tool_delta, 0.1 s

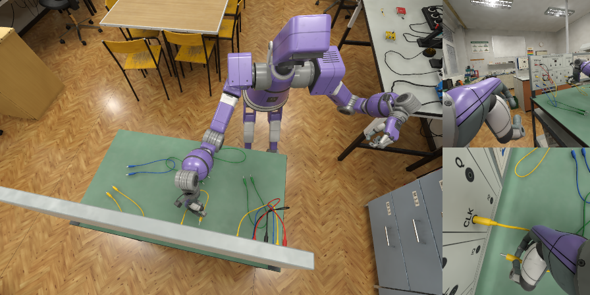R -114 902 178, 57 63 -53, -61 76 25, 0, tips 18 35 106, 19 55 108, 6 45 62, -10 43 56. L 585 786 449, -62 75 -22, 19 42 89, 10, tips 18 -29 106, 17 -65 108, 6 -43 74, -10 -40 66. Base. Camera 1018, -4 87 49, 100 4 0

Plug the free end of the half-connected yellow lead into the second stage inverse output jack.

R521496506499503503501t503524484i505478482m500500500r500499500 L500500500500500500499t500500500i500500500m500500500r500500500 B500500500
